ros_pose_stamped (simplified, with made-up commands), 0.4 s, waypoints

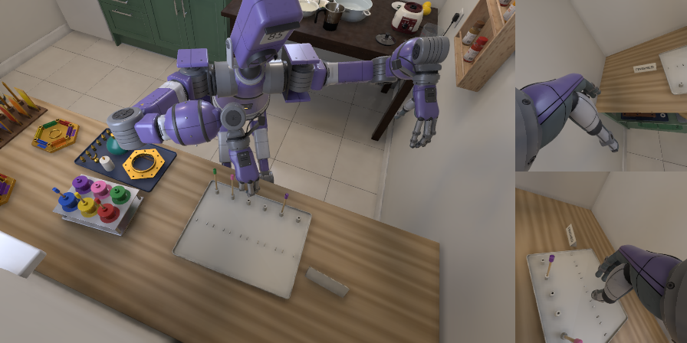R 476 -51 231, -1 -1 -100, 98 18 -1, 28, tips 15 26 125, 24 68 126, 7 68 126, -10 40 66. L 413 440 354, 0 0 -100, -100 0 0, 96, tips 15 12 123, 21 -106 124, 4 -106 125, -13 -107 122. Base. Camera 904 -128 944, -55 13 -83, 15 99 5
right_pose: {position: {x: 0.4759, y: -0.0505, z: 0.2310}, orientation: {x: 0.642, y: 0.767, z: -0.005, w: 0.000}}
right_gripper: {position: 0.0276}
right_thumb: {thumb_x: 0.0153, thumb_y: 0.0256, thumb_z: 0.1250}
right_index: {index_x: 0.0242, index_y: 0.0683, index_z: 0.1257}
right_middle: {middle_x: 0.0067, middle_y: 0.0681, middle_z: 0.1257}
right_ring: {ring_x: -0.0098, ring_y: 0.0404, ring_z: 0.0659}
left_pose: {position: {x: 0.4125, y: 0.4403, z: 0.3537}, orientation: {x: -0.707, y: 0.707, z: -0.001, w: 0.001}}
left_gripper: {position: 0.0960}
left_thumb: {thumb_x: 0.0150, thumb_y: 0.0120, thumb_z: 0.1231}
left_index: {index_x: 0.0211, index_y: -0.1057, index_z: 0.1242}
left_middle: {middle_x: 0.0040, middle_y: -0.1062, middle_z: 0.1253}
left_ring: {ring_x: -0.0125, ring_y: -0.1069, ring_z: 0.1215}
base: {forward: 0.0000, left: 0.0000, turn_left: 0.000}

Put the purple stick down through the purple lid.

right_pose: {position: {x: 0.4861, y: 0.0712, z: 0.2176}, orientation: {x: 0.636, y: 0.772, z: -0.002, w: -0.002}}
right_gripper: {position: 0.0274}
right_thumb: {thumb_x: 0.0155, thumb_y: 0.0260, thumb_z: 0.1250}
right_index: {index_x: 0.0242, index_y: 0.0684, index_z: 0.1257}
right_middle: {middle_x: 0.0066, middle_y: 0.0677, middle_z: 0.1257}
right_ring: {ring_x: -0.0098, ring_y: 0.0405, ring_z: 0.0656}
left_pose: {position: {x: 0.4125, y: 0.4403, z: 0.3536}, orientation: {x: -0.707, y: 0.707, z: -0.001, w: 0.000}}
base: {forward: 0.0001, left: 0.0002, turn_left: 0.000}
